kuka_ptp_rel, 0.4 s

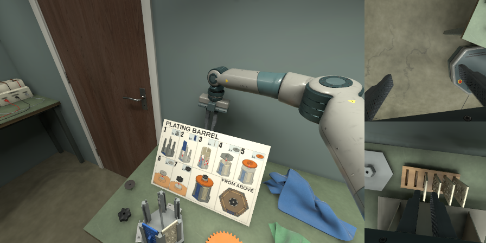R joints 101 26 -103 68 -77 83 -108, 752 -186 181, 3 4 -100, -51 -86 -5, 20. L joints 153 80 -120 111 -69 116 -147, 401 521 372, 0 0 -100, 0 -100 0, 128. Torso joints 678. Base. Camera 144 -5 624, 84 -7 -54, -8 -100 0

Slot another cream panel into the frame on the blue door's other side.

R: PTP_REL {A1 -3.09, A2 -0.15, A3 -0.55, A4 0.22, A5 -1.88, A6 -2.88, A7 0.47}
